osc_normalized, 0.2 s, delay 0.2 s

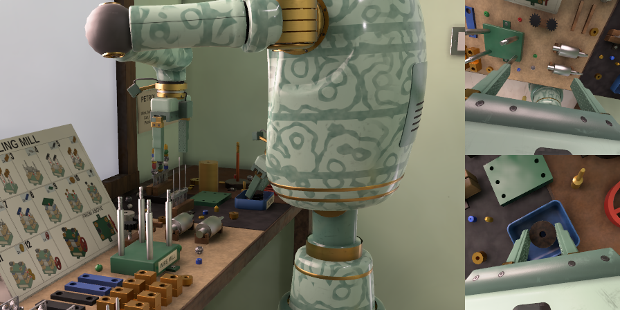R 295 -293 40, 49 -10 -87, -18 -98 1, 45. L 346 118 220, 1 1 -100, 2 -100 -1, 110. Base. Camera -320 1424 491, 36 -91 -19, -93 -37 1

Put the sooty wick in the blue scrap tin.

[-0.001, 0.005, -0.007, 0.000, 0.000, 0.000, -0.09, 0.000, 0.000, 0.000, 0.000, 0.000, 0.000, -1.00, 0.000, 0.000, 0.000]
